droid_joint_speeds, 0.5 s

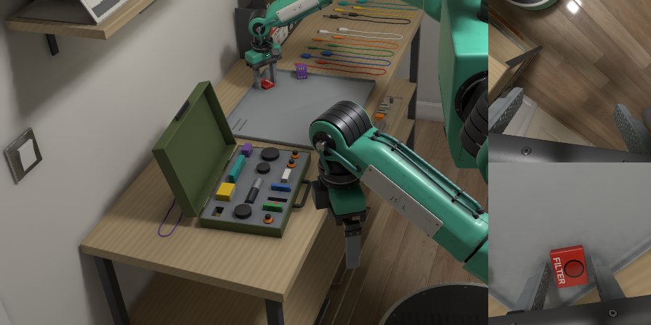R joints 89 57 -118 61 -76 64 -132, 640 -587 17, 0 0 -100, 73 69 0, 50. L joints 111 97 -83 125 105 -115 49, 342 490 343, -1 0 -100, -30 96 0, 110. Torso joints 661. Base. Camera 295 1333 1118, 19 -79 -59, -98 -16 -10

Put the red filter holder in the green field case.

[0.03, 0.01, -0.01, 0.05, -0.02, 0.01, 0.04, 1.00, 0.00, 0.00, 0.00, 0.00, 0.00, 0.00, 0.00, 0.00, 0.000, 0.000, 0.000, 0.000]
